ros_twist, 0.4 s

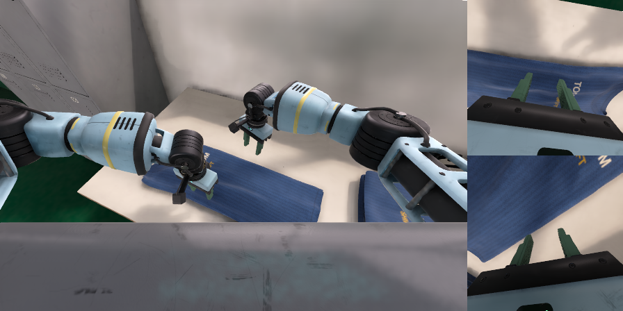R 536 -71 915, -3 2 -100, 73 68 -1, 50. L 353 100 914, 3 -1 -100, 49 87 0, 50. Base. Head 0 52. Camera 92 0 1432, 62 0 -79, 0 -100 0

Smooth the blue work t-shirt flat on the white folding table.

right_twist: {linear: {x: 0.001, y: 0.043, z: -0.043}, angular: {x: 0.04, y: 0.02, z: 0.56}}
right_gripper: {position: 0.050}
left_twist: {linear: {x: -0.018, y: -0.065, z: -0.043}, angular: {x: -0.02, y: -0.03, z: 0.19}}
left_gripper: {position: 0.050}
cmd_vel: {linear: {x: 0.000, y: 0.000}, angular: {z: 0.000}}
head: {pan: 0.00, tilt: 0.00}
